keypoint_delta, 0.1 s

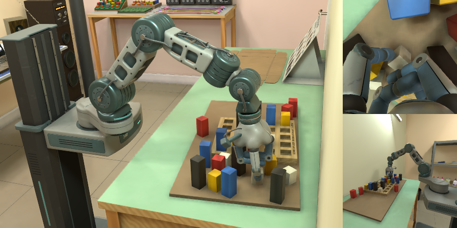R 201 633 952, 14 99 -2, 16 0 99, 32, tips 0 -26 157, -16 0 128, 0 25 157, 22 0 96. Base. Camera 1536, -3 42 91, 100 7 0

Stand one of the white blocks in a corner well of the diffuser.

R500500500503500518497500482t500505500i497500497m500493500r501500502 B500500500
